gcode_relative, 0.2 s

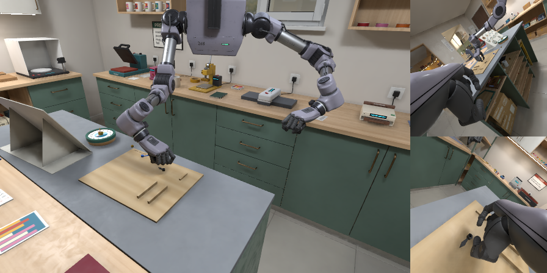R 575 -134 919, 1 10 -99, 17 98 11, 12, tips 16 27 109, 23 65 110, 5 44 75, -11 40 66, -27 38 60. L 379 381 1023, 14 -31 -94, -40 85 -34, 10, tips 15 -29 108, 22 -64 109, 5 -44 74, -11 -40 66, -27 -38 59. Base. Camera 1314 148 1453, -88 -13 -46, -16 99 2

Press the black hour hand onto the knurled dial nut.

T1 G91 G1 X0.7 Y1.0 Z-1.4 A0.0 B0.0 C0.0 S12.5
T2 G91 G1 X0.0 Y0.0 Z0.0 A0.0 B0.0 C0.0 S9.9
